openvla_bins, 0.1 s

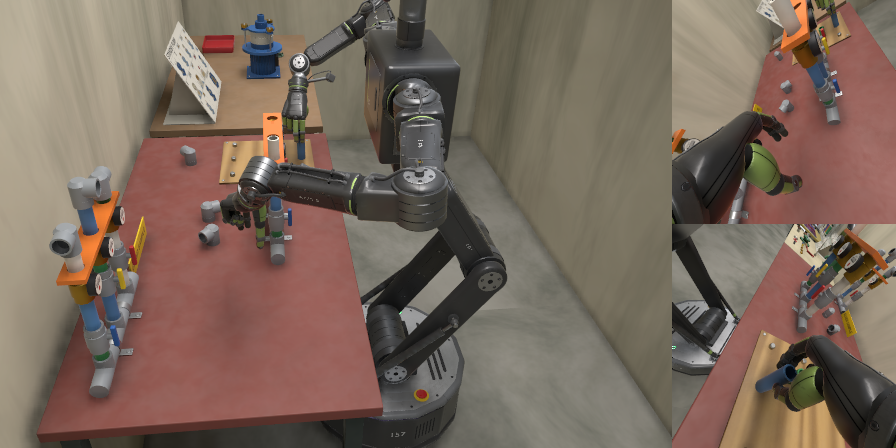R -114 -283 1870, -2 83 56, -9 56 -82, 20, tips 15 32 123, 23 67 125, 6 67 124, -10 40 63, -21 39 57. L -181 19 1247, -1 82 58, 53 50 -69, 64, tips 15 -7 124, 24 -86 125, 7 -86 125, -10 -40 66, -21 -39 60. Base. Camera 1702, 2 -82 -57

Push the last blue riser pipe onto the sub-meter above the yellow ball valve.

128 128 128 128 128 128 12 128 130 127 128 127 128 128 126 127 128 128 127 128 128 128 128 128 128 128 128 128 170 128 128 128 128 128 128 128 128 128 128 128 128 128 128 128 128 128 128
